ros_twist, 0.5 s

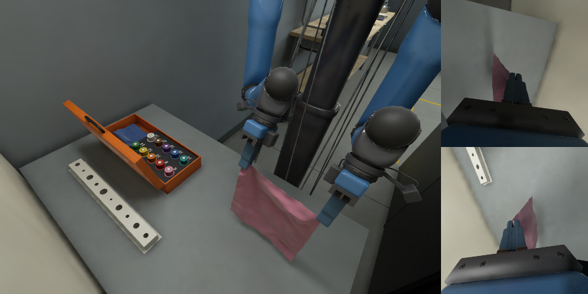R 416 -18 271, 42 -4 -91, -90 9 -42, 2. L 437 209 276, 42 -4 -91, 91 -8 42, 1. Base. Camera 774 164 701, -58 -44 -69, -63 77 4

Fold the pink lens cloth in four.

right_twist: {linear: {x: -0.093, y: -0.017, z: -0.018}, angular: {x: 0.01, y: 0.03, z: -0.10}}
right_gripper: {position: 0.000}
left_twist: {linear: {x: -0.071, y: -0.020, z: -0.012}, angular: {x: 0.01, y: 0.02, z: -0.11}}
left_gripper: {position: 0.000}
cmd_vel: {linear: {x: 0.000, y: 0.000}, angular: {z: 0.000}}
